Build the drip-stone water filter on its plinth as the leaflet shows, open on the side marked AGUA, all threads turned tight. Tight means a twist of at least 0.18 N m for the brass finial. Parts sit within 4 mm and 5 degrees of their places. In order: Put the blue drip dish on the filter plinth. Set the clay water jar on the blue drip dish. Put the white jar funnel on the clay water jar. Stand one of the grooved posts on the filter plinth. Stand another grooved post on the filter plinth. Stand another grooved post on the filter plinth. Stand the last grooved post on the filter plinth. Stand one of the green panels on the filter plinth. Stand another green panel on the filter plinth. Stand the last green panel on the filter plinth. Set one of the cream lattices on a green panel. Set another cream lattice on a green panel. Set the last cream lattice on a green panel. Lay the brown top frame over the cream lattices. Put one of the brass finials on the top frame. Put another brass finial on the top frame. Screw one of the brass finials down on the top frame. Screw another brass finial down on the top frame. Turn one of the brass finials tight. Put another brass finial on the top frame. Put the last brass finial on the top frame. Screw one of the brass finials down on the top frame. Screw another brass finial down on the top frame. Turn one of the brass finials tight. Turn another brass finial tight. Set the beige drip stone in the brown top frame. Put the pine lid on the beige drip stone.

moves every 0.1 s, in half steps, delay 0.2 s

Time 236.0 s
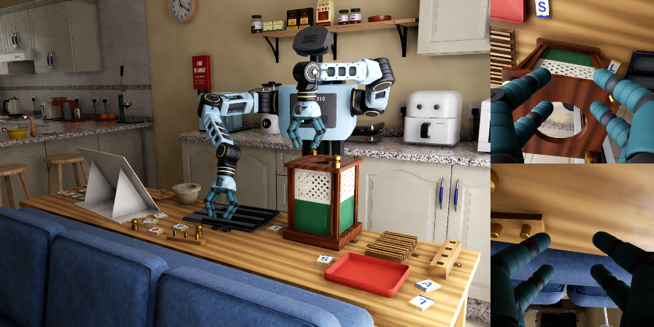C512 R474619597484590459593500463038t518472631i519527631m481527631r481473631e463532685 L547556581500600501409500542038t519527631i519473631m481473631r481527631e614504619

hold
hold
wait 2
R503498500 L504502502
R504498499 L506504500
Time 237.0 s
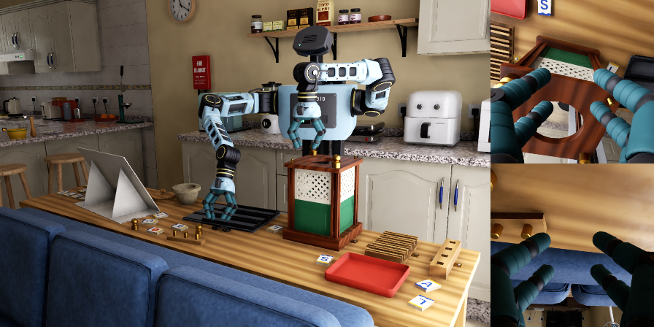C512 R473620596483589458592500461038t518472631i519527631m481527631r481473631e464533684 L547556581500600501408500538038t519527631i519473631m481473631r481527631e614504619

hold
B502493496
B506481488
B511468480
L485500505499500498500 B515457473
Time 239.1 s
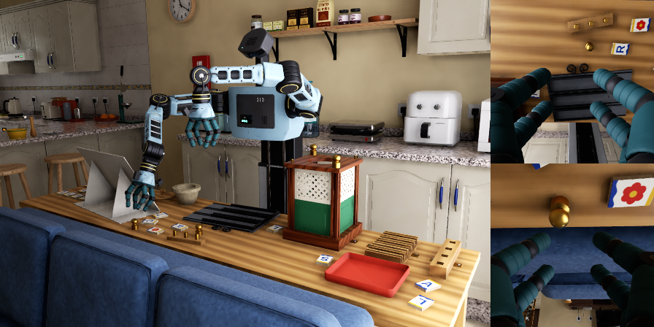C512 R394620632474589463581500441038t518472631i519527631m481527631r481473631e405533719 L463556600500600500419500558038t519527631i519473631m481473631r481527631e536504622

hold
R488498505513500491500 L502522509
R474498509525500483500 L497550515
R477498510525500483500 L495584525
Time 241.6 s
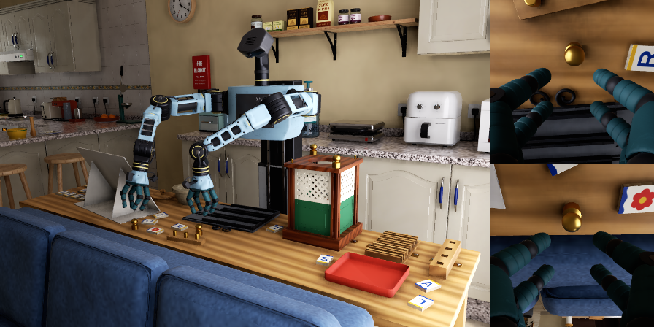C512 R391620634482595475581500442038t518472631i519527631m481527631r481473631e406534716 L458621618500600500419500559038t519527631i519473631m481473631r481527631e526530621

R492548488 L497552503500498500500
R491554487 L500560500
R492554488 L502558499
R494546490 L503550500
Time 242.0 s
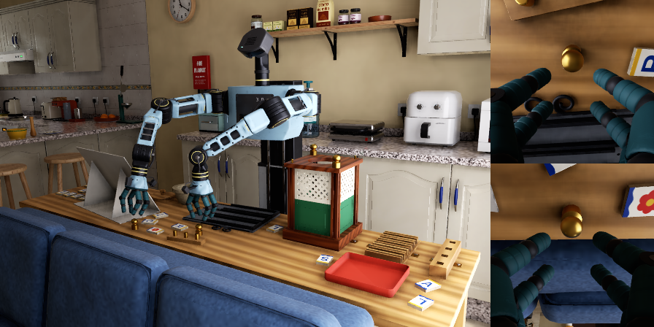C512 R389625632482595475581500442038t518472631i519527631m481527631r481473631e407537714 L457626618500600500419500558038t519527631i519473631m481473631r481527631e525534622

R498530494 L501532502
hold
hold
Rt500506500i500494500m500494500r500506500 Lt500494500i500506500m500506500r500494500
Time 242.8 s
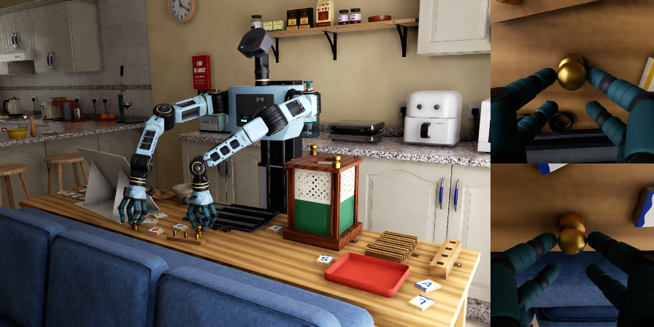C512 R388633630482595475581500442027t518478631i519522631m481522631r481478631e411543710 L457635618500600500419500558027t519521631i519478631m481477631r481522631e523541625

R503500500t500521489i500466481m500471483r500529483 Lt500480490i500531483m500527485r500473485
Rt500525487i500462476m500469479r500531479 Lt500474486i500538476m500533479r500467478
Rm500477485r500523485 Lm500523485r500477484
Rt501526488i500461475m500476484r500524484 Lt500474487i500539475m500524484r500476484
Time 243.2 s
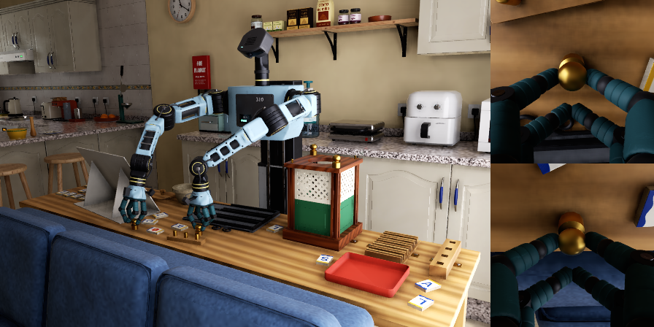C512 R388633630482595475581500442019t518482629i519518631m481505626r481495626e411543710 L457635618500600500419500558018t519517630i519483631m481494626r481505626e523541625

hold
hold
hold
R503496503
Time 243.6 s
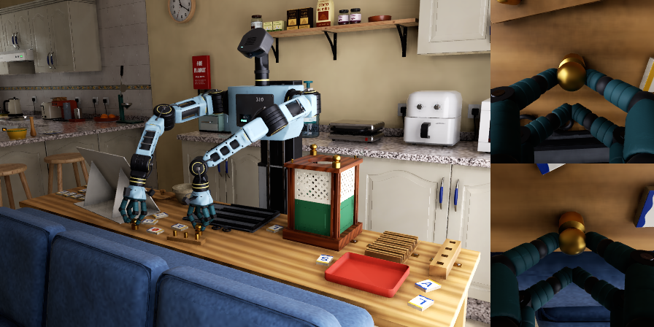C512 R388633630482595475581500442019t519483629i519518631m481505626r481495626e411543710 L457635618500600500419500558018t519516629i519483631m481495626r481505626e523541625

hold
hold
R503496503
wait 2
R504488505 L504470502e503478495
R507478508500502500500 L505440503501502502500e509458487
R509462511 L511404504e523432478
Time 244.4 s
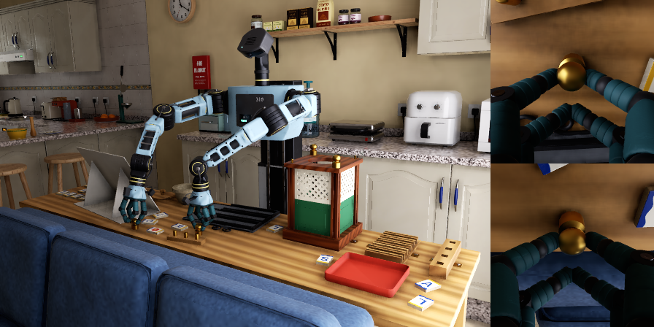C512 R388633630482595475581500442019t519483629i519518631m481505626r481495626e411543710 L457635618500600500419500558018t519516629i519483631m481495626r481505626e523541625

R513450515 L521382506500500500500
R516438518t499525488i501460474 L535370510
R516430518 L546366513
R512422514 L560370514e568414478
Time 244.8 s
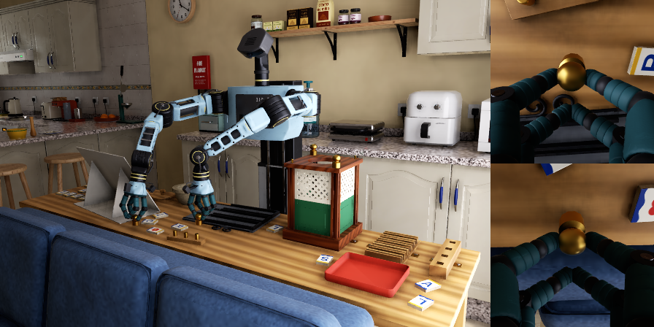C512 R388630631482595475581500441019t519483629i519518631m481505626r481495626e409540713 L457625618499600500419499559018t519516629i519483631m481495626r481505626e526531621

R508414509 L571376518e577420481
R507394505 L579382521502498499500e583426486
R507376505 L583386523e588432492
R512364511500498500500 L588386522e591438498
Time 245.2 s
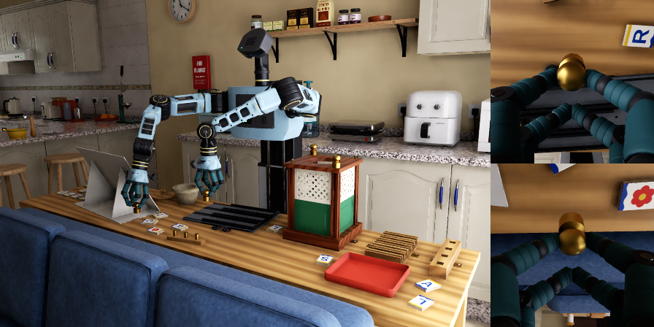C512 R390618634481595475581500441019t518483629i519518631m481505626r481495626e405532718 L465604620499600499419499558018t519516629i519482631m481495626r481505626e538516617

R517366517500492500500 L589388524t500475488i500540474r500476483e593444504
R517394520502462499500 L589388524
R513428518502428499500 L588390525
R510456515502402499500e491500532 L586388523
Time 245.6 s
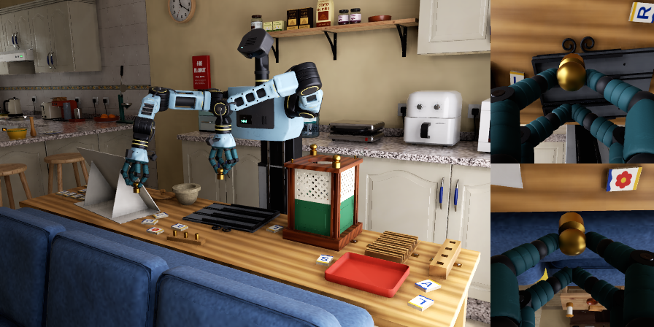C512 R392596635482595474581500442019t518483629i519518631m481505626r481495626e403523724 L480582624498600500418499557018t519516629i519483631m481495626r481505626e554505616

R507468515500390500500e493504525 L583392523500498497500
R509472513500388500500e495510512 L575404520
R510472515500388500500 L563424517
R512474516500388500500 L540450510
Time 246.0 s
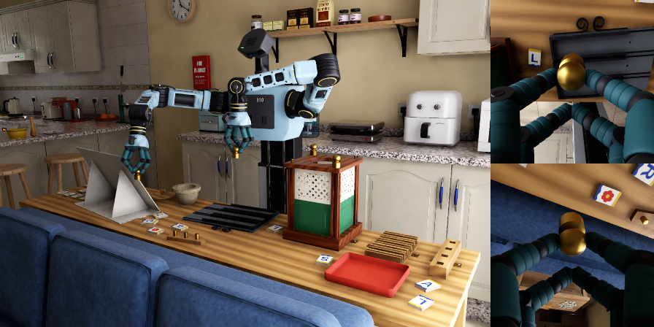C512 R394586638496595470599500486019t518483629i519518631m481505626r481495626e402521730 L494564628498600500418499557018t519516629i519483631m481495626r481505626e570499619

R513476515499386498500
R515476514499386498500 L507490502
R516476513500386500500
R518476511500386500500
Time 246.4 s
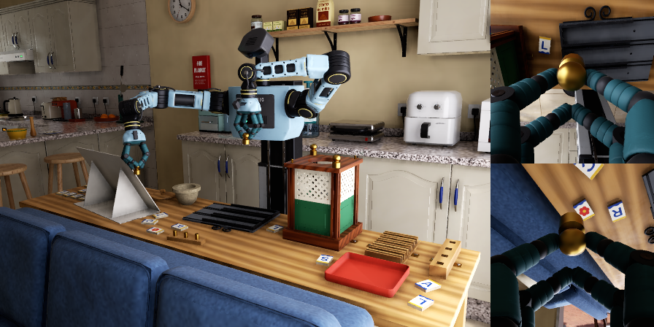C512 R396581640515595473587500549019t518483629i519518631m481505626r481495626e401523730 L502554630499600500418499557018t519516629i519483631m481495626r481505626e579497621

R521476509500388500500
R521474506500388500500
R522474504500388500500
R523476502500386500500
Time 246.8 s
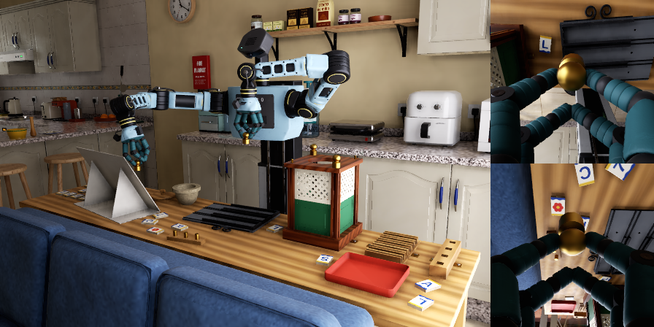C512 R398578642529595488539499592019t518483629i519518631m481505626r481495626e403525723 L502554630500600500418500557018t519516629i519483631m481495626r481505626e578497621

R524476500500388500500
R524476498498388501500
R526474496498388501500
R526474496500386500500t500524489i501460473
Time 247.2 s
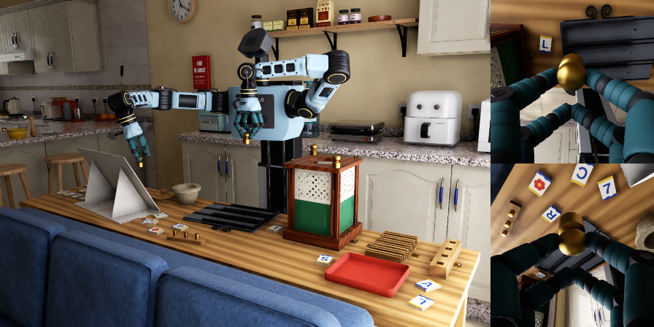C512 R402574643530595508475500597019t518483629i519518631m481505626r481495626e409524712 L502554630500600500418500557018t519516629i519483631m481495626r481505626e578497621

R526474496500386500500
R526474496500388500500
R526476496500388500500
R526476496500388500500e521474485
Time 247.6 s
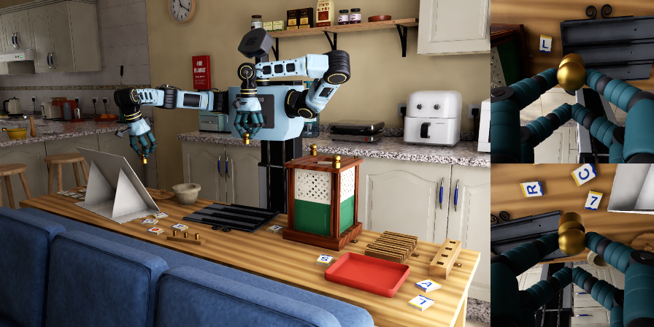C512 R405570642519595524421500562019t518483629i519518631m481505626r481495626e416522703 L502554630500600500418500557018t519516629i519483631m481495626r481505626e578497621

R524476495500388500500
R524476495500388500500e510466499
R524476495500388500500e505462509
R524478495500388500500
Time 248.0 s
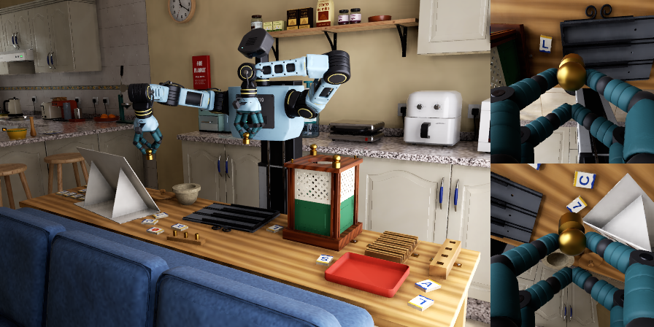C512 R409566641501595531400500501019t518483630i519518631m481505626r481495626e419518700 L502554630500600500418500557018t519516629i519483631m481495626r481505626e578497621

R524478495500388500500
R523478493500388500500
R522476494500392500500
R519478494502402499500
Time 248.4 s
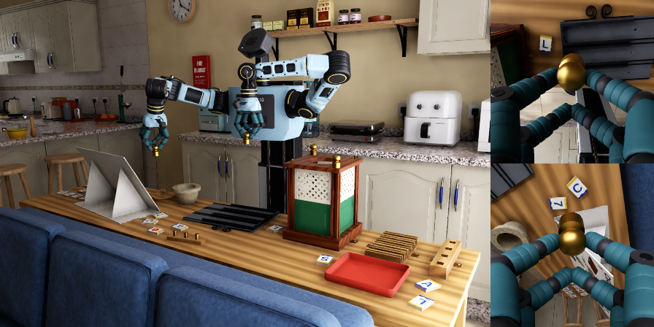C512 R413563639481595525420500440019t518483630i519518631m481505626r481495626e419512703 L502554630500600500418500557018t519516629i519483631m481495626r481505626e578497621

R517482496502418499500
R511488498502446499500
hold
hold
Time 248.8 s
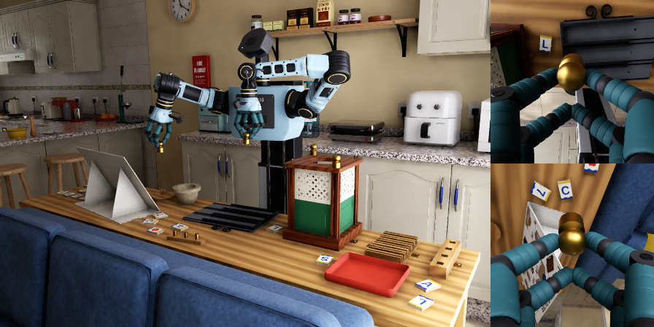C512 R415559638470595511466500406019t518483630i519518631m481505626r481495626e416509707 L502554630500600500418500557018t519516629i519483631m481495626r481505626e578497621

hold
R500498503499500498500
Lt500475489i500540473
hold
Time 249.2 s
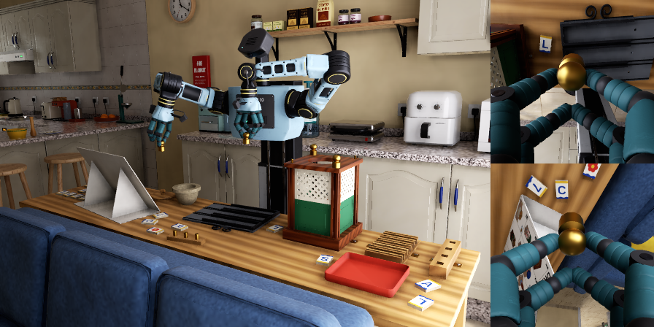C512 R416559637470595507478500402019t518483630i519518631m481505626r481495626e416509708 L502554630500600500418500557018t519516629i519483631m481495626r481505626e578497621

hold
hold
hold
R500500503 L500498503
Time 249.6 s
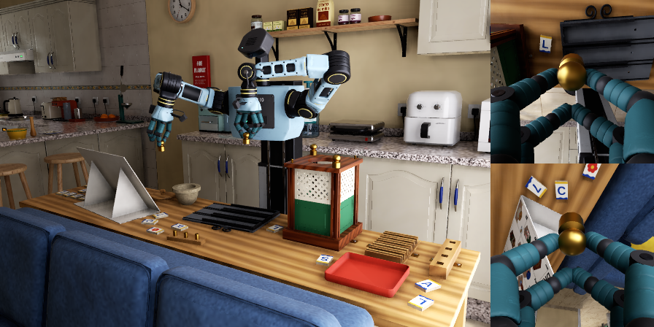C512 R416559637470595507478500402019t518483630i519518631m481505626r481495626e415509708 L502554630500600500418500557018t519516630i519483631m481495626r481505626e578497621

L498498504t500476488i500539474m500523485r500477484
hold
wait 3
B499502500
B496509502
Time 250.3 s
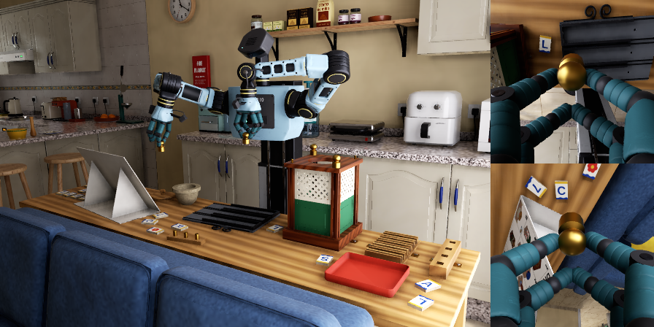C512 R416559637470595507478500402019t518483630i519518631m481505626r481495626e415509708 L502554631500600500418500557018t519516630i519483631m481495626r481505626e578497621

R503498503 B492518504
B488528505
B484537507
Rt501524490i500460472 B481545509
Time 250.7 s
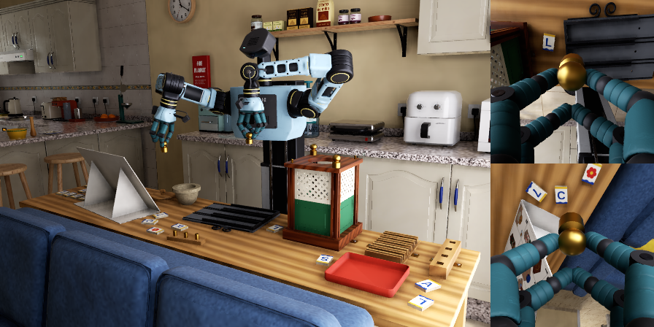C512 R421559636471595506479500402019t518483630i519518631m481505626r481495626e419509707 L507554630500600500417500556018t519516630i519483631m481495626r481505626e583497621

B478552511
B475557512
B474561512
Rt500526488i500461474 B473563512
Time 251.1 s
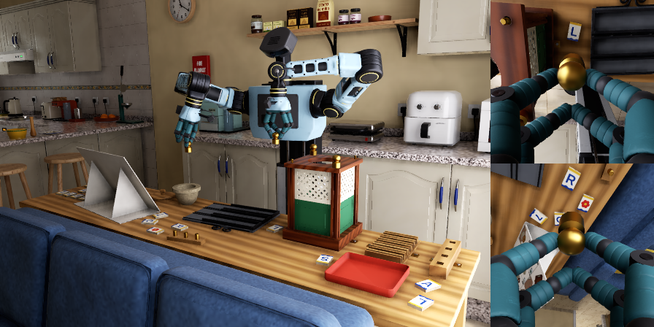C512 R442559629470595506481500402019t519482630i519517630m481505626r481495626e439509700 L528554625500600500416500554018t519516630i519483631m481495626r481505626e605497618

B472563513
B472562513
B474560513
B476556511
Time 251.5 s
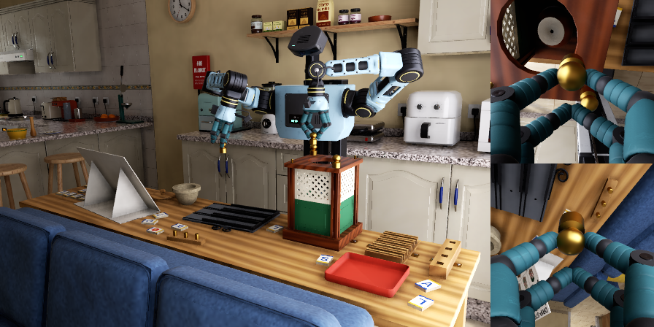C512 R478559619470595505485500401019t519482630i519516630m481505626r481495626e468509692 L564554619500600500414500551018t519516630i519483631m481495626r481505626e637497615

B478551510
B481544509
B485536508
B489527506
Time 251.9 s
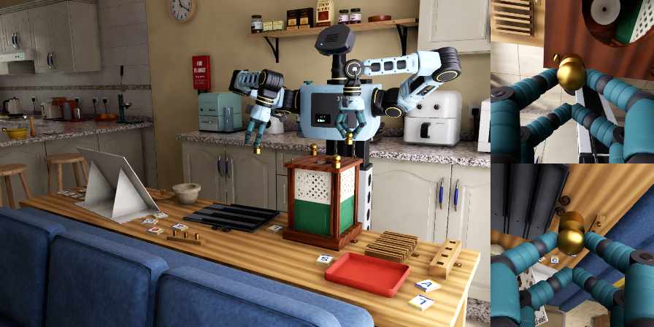C512 R507559613469595504488500401019t519482630i519516630m481505626r481495626e495509684 L593554615499600500412499548018t519516630i519483631m481495626r481505626e666497614

B493517503
B497508501
L495498504
hold
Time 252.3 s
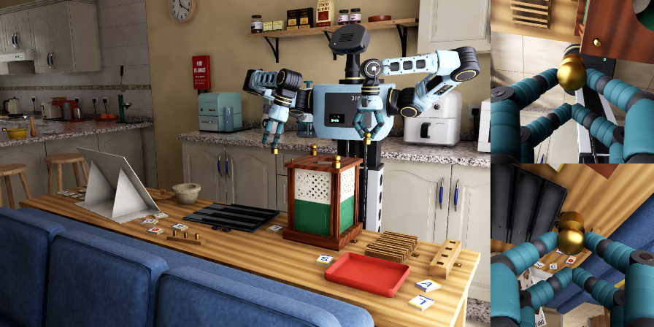C512 R519559610469595503490500401019t519482630i519516630m481505626r481495626e509509681 L606554613499600500411499547018t519516630i519483631m481495626r481505626e681497613

Ri501462474
Ri501462474
Ri501462474
Ri501462475
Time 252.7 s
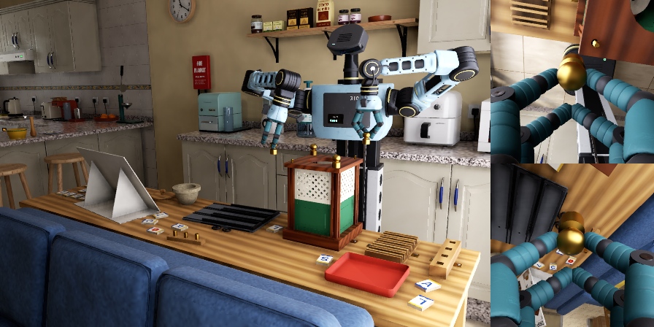C512 R518559610470595503490500401019t519482630i519516630m481505626r481495626e510509681 L605554613500600500411500547018t519516630i519483631m481495626r481505626e682497613

Ri501462475
Ri502462475
Ri502462475
Ri502462475
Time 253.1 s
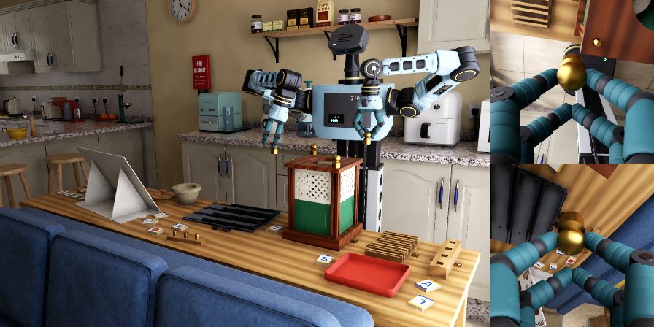C512 R519559610469595503490500401019t519482630i519516630m481505626r481495626e510509681 L605554613500600500411500547018t519516630i519483631m481495626r481505626e682497613

Ri502462475
Ri502462475
R501498502i502462475 L498498504
R518490490i502462475 L486500512
R539480477i502462475 L473502521
R560474462i502462475 L463510524500498500500
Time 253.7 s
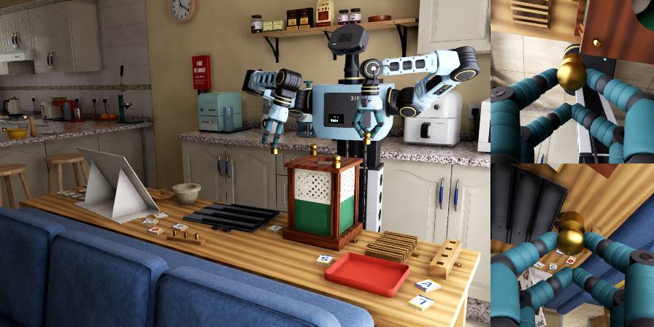C512 R519559610469595503490500401019t519482630i519516630m481505626r481495626e510509681 L605554614500600500411500547018t519516630i519483631m481495626r481505626e682497613

R570480455i502462475 L461522526
R558500463i502462475 L472532519500498500500
R537522479498500501500i502462475 L485538513
R518524493i502462475 L494528508
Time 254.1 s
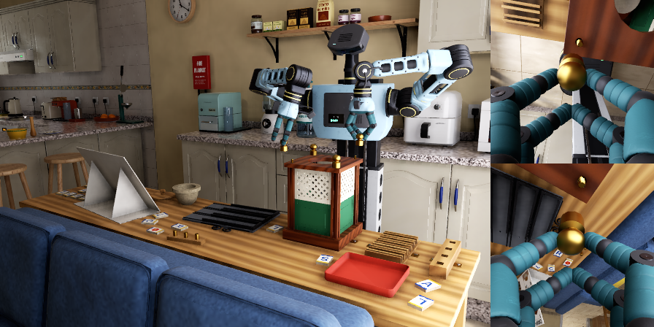C512 R528556603470595504490501401019t519482630i519516630m481505626r481495626e517508674 L599556617500600500411500546018t519516630i519483631m481495626r481505626e676495612

R506516500t499527487i502462475
Ri502462475
Ri503462475
Ri503462475
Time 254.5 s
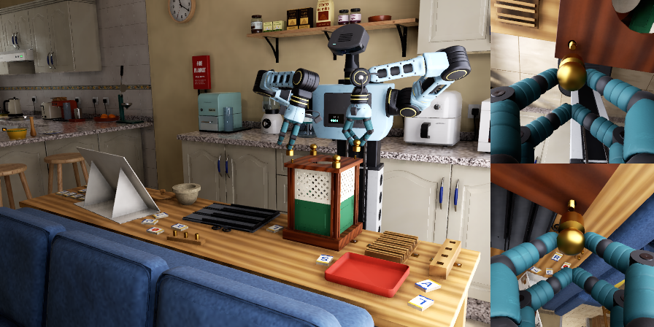C512 R531559601469595503490500401019t518482630i519516630m481505626r481495626e520510671 L598561618500600500411500546018t519516630i519483631m481495626r481505626e673496611

Ri503462475
R503502503i503462475 L497502497
R511510504i503462475 L490506485
R515516503i503462475 L487512479
R513520502i503462475 L490516482
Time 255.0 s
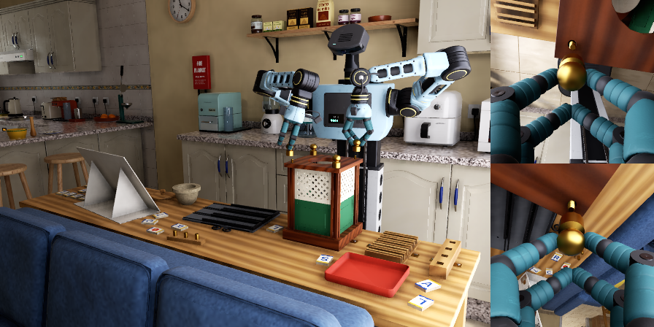C512 R532559601469595503490500401019t518482630i519516630m481505626r481495626e520510671 L598561618500600500411500546018t519516630i519483631m481495626r481505626e673496611

R507520502i503462475 L494520490
R503520503i503462475 L497520497
R501516504i502462475 L500518503
Ri502462475
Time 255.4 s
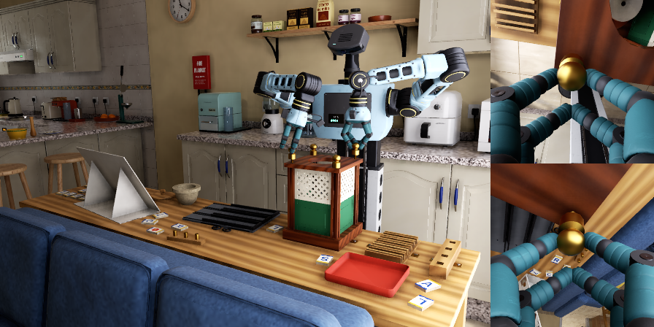C512 R533563601469595503490500401019t518482630i519516630m481505626r481495626e521511670 L596564614500600500411500546018t519516630i519483631m481495626r481505626e671498610

Ri502462475
Ri502462475
Ri502462475
Ri502462475
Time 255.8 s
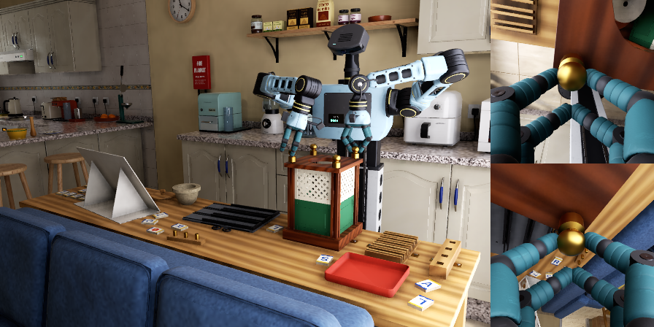C512 R534565601469595503490500401019t518482630i519517630m481505626r481495626e520512670 L596566615500600500411500546018t519517630i519483631m481495626r481505626e671498609

R500498503i502462475
Ri502462475
Ri502462475
Ri502462475
Rt501524489i502465478m500478486r500522486
Rt500511496i501482492m500490494r500510494
Rt500499500i500501500m500501500r500499500
Rt500497500i500502500m500504500r500496500
Rt500496500i500504500m500505500r500495500
Rt500493500i500507500m500513502r500487502
Ri500507501m500514504r500486504
